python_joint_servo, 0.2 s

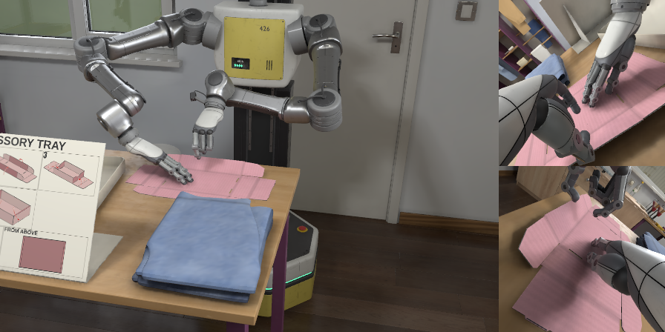R joints 62 60 -73 97 110 -49 -53, 619 -202 -17, 1 3 -100, 2 100 3, 39, tips 31 105 100, 31 154 105, 5 168 107, -16 156 106. L joints 63 21 -80 119 20 -102 99, 539 -77 48, 12 -1 -99, -99 5 -12, 18, tips 17 -30 120, 16 -82 124, 7 -47 81, -11 -43 72. Torso joints 657. Base. Camera 2023 365 716, -89 -18 -41, -20 98 1
right.servo_j([1.082, 1.039, -1.268, 1.698, 1.926, -0.850, -0.920])
right.gripper.move(0.039)
right.move_thumb(0.031, 0.105, 0.100)
right.move_index(0.031, 0.154, 0.105)
right.move_middle(0.005, 0.168, 0.107)
right.move_ring(-0.016, 0.156, 0.106)
left.servo_j([1.094, 0.370, -1.396, 2.076, 0.344, -1.785, 1.720])
left.gripper.move(0.018)
left.move_thumb(0.017, -0.030, 0.120)
left.move_index(0.016, -0.082, 0.124)
left.move_middle(0.007, -0.047, 0.081)
left.move_ring(-0.011, -0.043, 0.072)
torso.move(0.657)
base.move(0.000, 0.000, 0.000)

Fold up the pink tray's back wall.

right.servo_j([1.108, 1.021, -1.318, 1.699, 1.864, -0.872, -0.867])
right.gripper.move(0.036)
right.move_thumb(0.029, 0.099, 0.108)
right.move_index(0.028, 0.153, 0.107)
right.move_middle(0.013, 0.148, 0.125)
right.move_ring(-0.018, 0.154, 0.107)
left.servo_j([1.061, 0.350, -1.500, 2.113, 0.201, -1.833, 1.788])
left.gripper.move(0.024)
left.move_thumb(0.016, -0.022, 0.122)
left.move_index(0.017, -0.082, 0.124)
left.move_ring(-0.011, -0.043, 0.071)
torso.move(0.655)
